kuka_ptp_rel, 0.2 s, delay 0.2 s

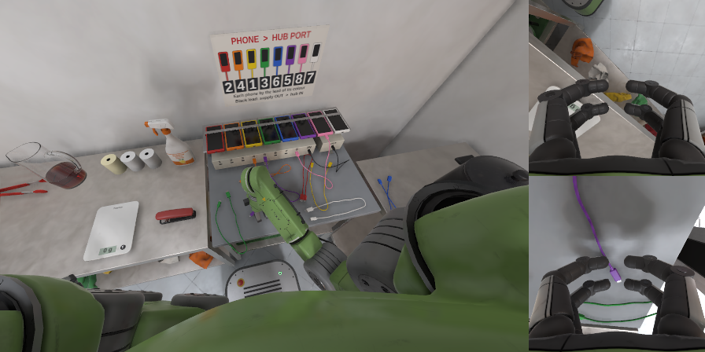R joints -28 -31 60 80 127 139 -36, 371 -45 29, 0 0 -100, -98 -19 0, 18, tips 18 -17 131, 18 17 130, -18 18 130, -18 -17 131. L joints 75 -31 86 56 124 143 3, 176 555 103, 0 0 -100, -71 71 0, 21, tips 18 18 131, 18 -18 130, -18 -19 130, -18 19 131. Torso joints 707. Base. Camera 99 -12 739, 52 -11 -85, -20 -98 0

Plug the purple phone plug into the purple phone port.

R: PTP_REL {A1 0.47, A2 0.49, A3 0.13, A4 -1.49, A5 1.68, A6 -1.83, A7 -7.15}
R: GRIP(18.4)
L: GRIP(20.4)
